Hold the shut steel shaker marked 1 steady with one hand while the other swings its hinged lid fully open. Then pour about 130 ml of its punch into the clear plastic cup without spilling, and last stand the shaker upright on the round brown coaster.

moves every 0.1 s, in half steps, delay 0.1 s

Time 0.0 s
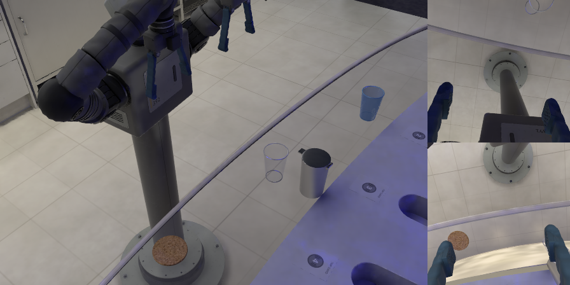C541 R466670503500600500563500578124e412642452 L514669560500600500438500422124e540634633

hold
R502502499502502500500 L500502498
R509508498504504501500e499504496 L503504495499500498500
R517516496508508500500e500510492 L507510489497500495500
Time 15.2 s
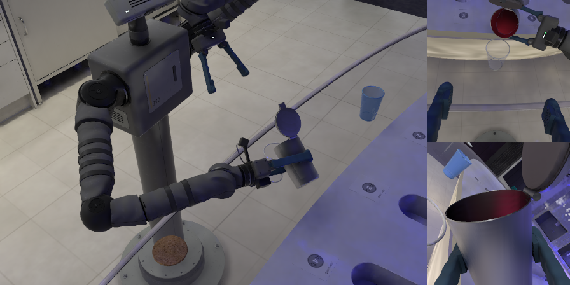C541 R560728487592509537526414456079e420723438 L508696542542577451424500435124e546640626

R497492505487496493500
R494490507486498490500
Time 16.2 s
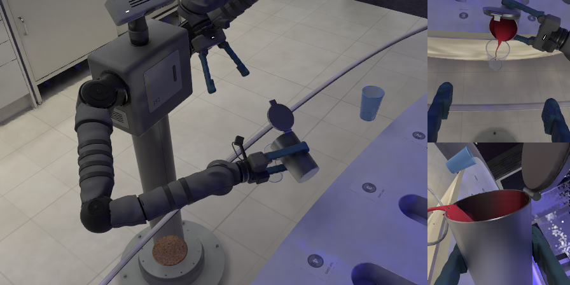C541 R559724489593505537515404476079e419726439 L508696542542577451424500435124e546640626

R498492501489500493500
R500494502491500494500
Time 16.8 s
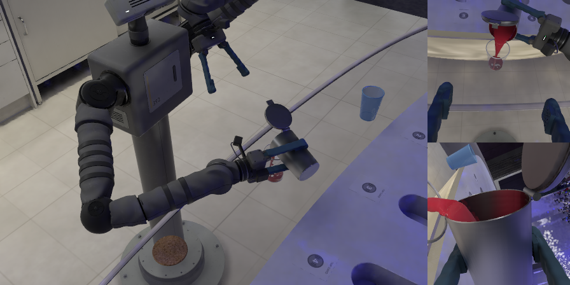C541 R559723490593503537510402483079e419727439 L508696542542577451424500435124e546640626

R500498502496500499500
R500498500496500499500
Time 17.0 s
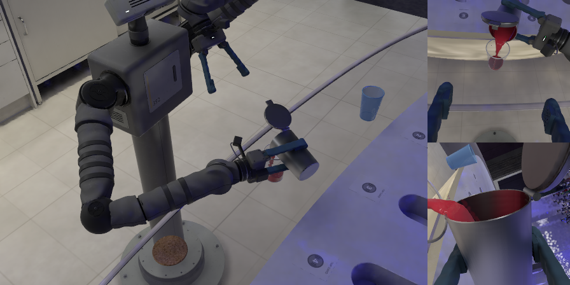C541 R559723490593503537510402484079e419727439 L508696542542577451424500435124e546640626

R500496500
R500498500498500500500
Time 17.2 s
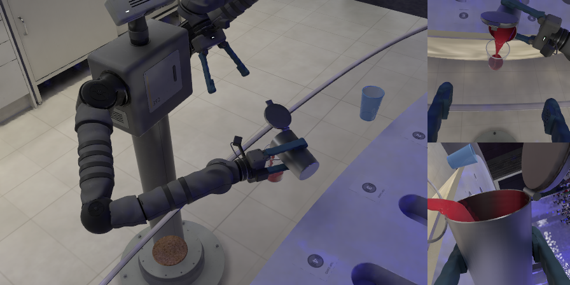C541 R558723490593503537509402485079e419727439 L508696542542577451424500435124e546640626

R500498500
hold
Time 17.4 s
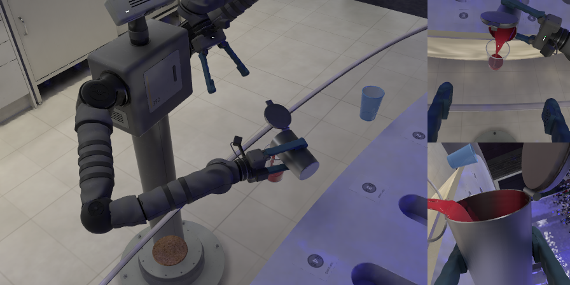C541 R559723490593503537509401486079e419727439 L508696542542577451424500435124e546640626

hold
hold
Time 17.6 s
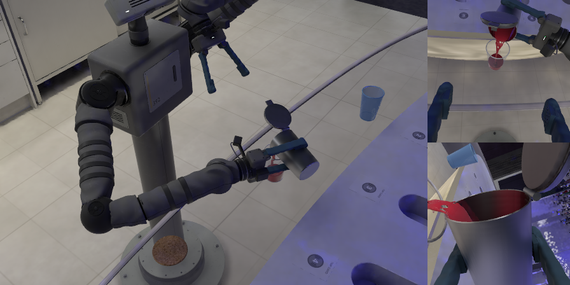C541 R559723490593503537509401486079e419727439 L508696542542577451424500435124e546640626

hold
hold
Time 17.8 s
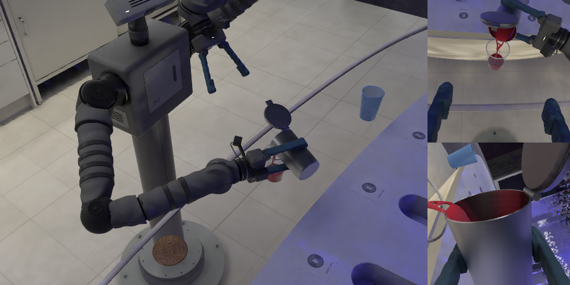C541 R559723490593503537509401486079e419727439 L508696542542577451424500435124e546640626

hold
hold
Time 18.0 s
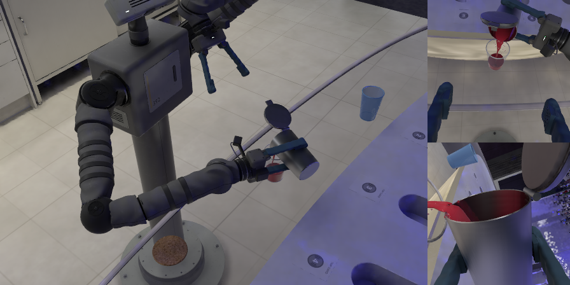C541 R559723490593503537509401486079e419727439 L508696542542577451424500435124e546640626

hold
hold
